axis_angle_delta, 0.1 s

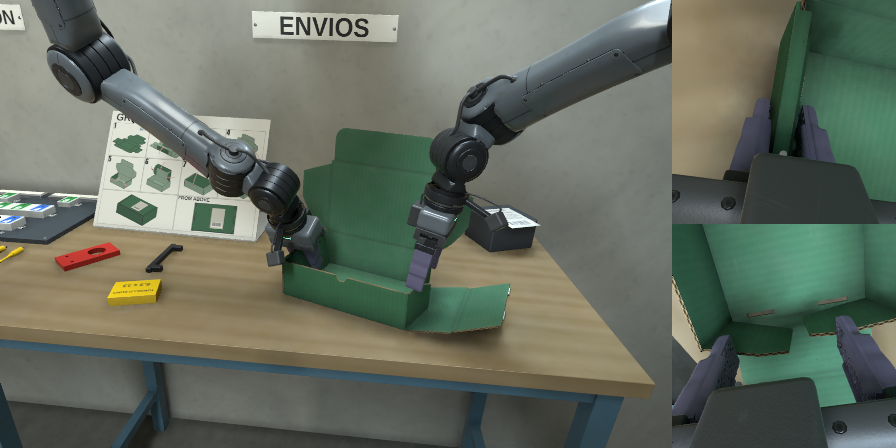R 338 -203 84, -1 15 -99, 100 -2 -2, 82. L 363 30 33, 50 -6 -86, -2 -100 6, 23. Base. Camera -318 -326 435, 84 37 -38, 42 -91 3

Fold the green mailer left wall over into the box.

right position: 0.1 0.0 -1.0; rotation: -0.11 0.98 -0.17 0.8; gripper: 8.4
left position: 0.0 0.7 -0.3; rotation: 0.99 0.00 0.16 3.0; gripper: 1.3
